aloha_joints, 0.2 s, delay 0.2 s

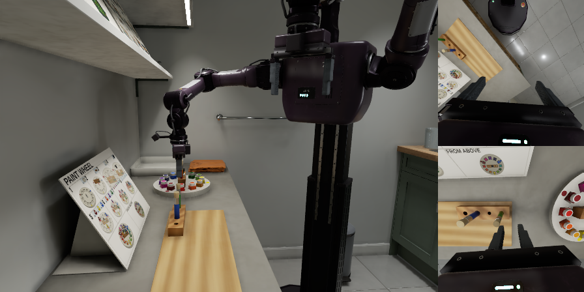R joints 76 82 -94 103 -72 -6 -29, 390 -433 170, 0 0 -100, -66 -75 0, 29. L joints 141 16 -122 90 -76 48 157, 491 82 486, 0 0 -100, 0 100 0, 110. Torso joints 858. Base. Camera 1091 334 470, -77 -62 -18, -63 78 1
[2.454, 0.274, -2.130, 1.575, -1.324, 0.835, 2.732, 1.00, 1.329, 1.435, -1.649, 1.795, -1.263, -0.104, -0.498, 0.27, 0.858, 0.000, 0.000, 0.000]

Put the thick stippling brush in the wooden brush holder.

[2.454, 0.275, -2.128, 1.578, -1.324, 0.834, 2.735, 1.00, 1.379, 1.319, -1.726, 1.742, -1.238, -0.105, -0.322, 0.27, 0.858, 0.000, 0.000, 0.000]
